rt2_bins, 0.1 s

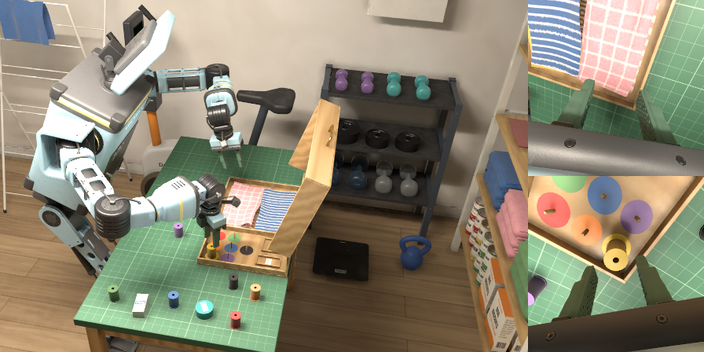R 507 -276 88, 0 1 -100, 71 -71 -1, 46. L 501 72 155, 25 1 -97, -97 0 -25, 50. Base. Camera 849 -1573 1280, -11 81 -57, 98 17 4

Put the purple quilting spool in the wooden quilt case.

0 116 135 131 128 128 128 139 128 128 128 128 128 128 139 128 128 128
